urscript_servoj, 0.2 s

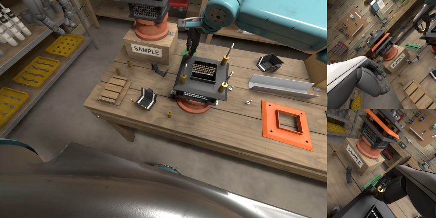R joints 103 13 -88 86 59 -71 64, 599 31 206, 1 5 -100, 96 26 2, 8, tips 15 34 124, 24 58 126, 6 58 125. L joints 9 85 34 128 83 -81 32, 440 378 321, 10 -1 -99, -99 9 -10, 21, tips 15 -29 125, 24 -65 126, 7 -65 125. Torso joints 221. Base. Camera 167 18 515, 45 13 -88, 27 -96 0
servoj([1.8043, 0.2236, -1.5437, 1.5061, 1.0267, -1.2351, 1.1206]) # right
rq_move(232) # right
set_thumb([0.015, 0.034, 0.124]) # right
set_index([0.024, 0.058, 0.126]) # right
set_middle([0.006, 0.058, 0.125]) # right
servoj([0.1622, 1.4833, 0.5990, 2.2404, 1.4515, -1.4221, 0.5512]) # left
rq_move(199) # left
set_thumb([0.015, -0.029, 0.125]) # left
set_index([0.024, -0.065, 0.126]) # left
set_middle([0.007, -0.065, 0.125]) # left
set_torso([0.221])
set_base([0.000, 0.000, 0.0000])

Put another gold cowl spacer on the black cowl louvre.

servoj([1.7901, 0.2242, -1.5501, 1.5078, 1.0104, -1.2258, 1.1278]) # right
rq_move(255) # right
set_thumb([0.016, 0.043, 0.122]) # right
set_index([0.023, 0.053, 0.124]) # right
set_middle([0.006, 0.053, 0.123]) # right
rq_move(198) # left
